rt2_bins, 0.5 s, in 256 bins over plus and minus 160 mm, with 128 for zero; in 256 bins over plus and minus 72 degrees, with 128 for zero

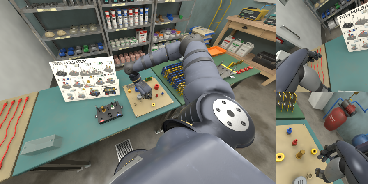R 380 -330 88, -1 -1 -100, -96 -28 1, 23, tips 15 28 124, 24 66 125, 7 66 125, -10 40 66, -21 39 59. L 574 265 348, 0 0 -100, -100 0 0, 96, tips 15 12 123, 21 -106 124, 4 -106 125, -13 -107 122, -28 -104 102. Base. Head -39 51. Camera 109 -47 606, 49 -40 -78, -63 -78 0

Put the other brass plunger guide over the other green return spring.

0 124 87 116 128 128 128 191 128 128 128 128 128 128 128 128 128 128 128 128 128 128 128 128 128 128 128 128 128 0 128 128 128 128 128 128 128 128 128 128 128 128 128 128 128 128 128 128 128 128
